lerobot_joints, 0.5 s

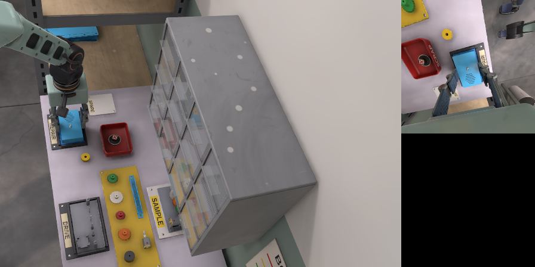R joints -10 47 25 103 -31 37 -46, 465 244 41, 1 0 -100, -99 -16 -1, 56. Torso joints 332. Base. Camera 519 -436 1059, 26 52 -81, 97 -13 22
{"j1.pos": -10.2, "j2.pos": 46.8, "j3.pos": 25.2, "j4.pos": 102.6, "j5.pos": -31.2, "j6.pos": 37.0, "j7.pos": -45.6, "grip.pos": 40, "t1.pos": 331.6, "forward.pos": 0.0, "left.pos": 0.0, "turn_left.pos": 0.0}

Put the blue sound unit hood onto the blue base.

{"j1.pos": -10.2, "j2.pos": 46.8, "j3.pos": 25.1, "j4.pos": 102.6, "j5.pos": -31.3, "j6.pos": 36.9, "j7.pos": -45.6, "grip.pos": 51, "t1.pos": 331.6, "forward.pos": 0.0, "left.pos": 0.0, "turn_left.pos": 0.0}
